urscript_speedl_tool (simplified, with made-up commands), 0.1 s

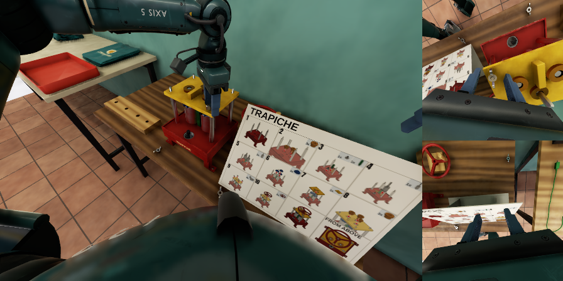R 374 181 187, 11 97 23, 90 0 -44, 50. L 1 269 379, 0 100 0, -33 0 95, 52. Base. Head 6 48. Camera 532, 0 74 67, 100 0 0

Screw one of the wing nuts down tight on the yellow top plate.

right: speedl(in_tool([0.000, 0.000, 0.000, 0.00, 0.00, 0.00]), a=5)
right: rq_move(140)
left: speedl(in_tool([-0.004, -0.001, 0.000, 0.01, -0.02, -2.06]), a=5)
left: rq_move(135)
set_base([0.000, 0.000, 0.00])
set_head([0.00, 0.00])
